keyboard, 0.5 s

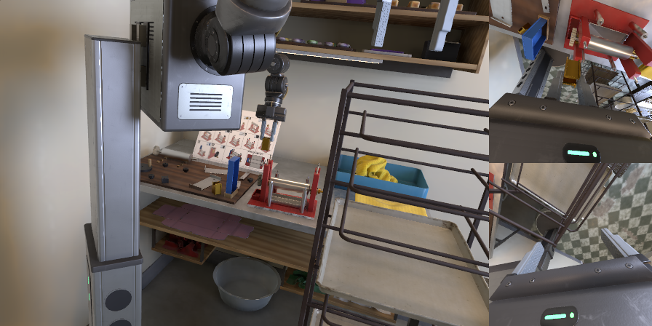R 268 -29 637, 0 100 0, 45 0 -89, 110. L 122 339 1344, -8 94 -33, 97 0 -24, 27. Base. Camera 1423, 3 32 95, 99 -10 0

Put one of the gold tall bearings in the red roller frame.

L> d13 f32 s4 e1 x25
